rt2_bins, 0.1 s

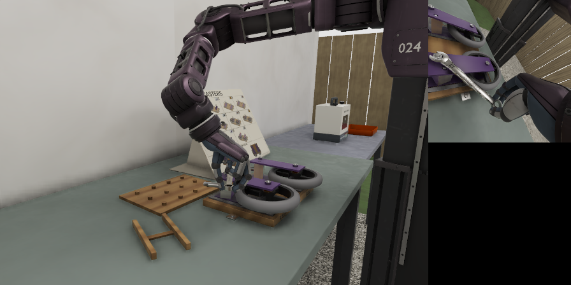R 346 -250 98, 2 -3 -100, -76 65 -4, 12, tips 13 25 105, 20 50 105, 5 51 105, -8 36 47, -18 36 43. Base. Camera 738 164 307, -63 -75 -21, -76 64 1

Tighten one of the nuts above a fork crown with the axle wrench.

0 128 127 128 135 136 127 254 128 128 128 128 128 128 128 128 128 128 128 128 128 128 128 128 128 128
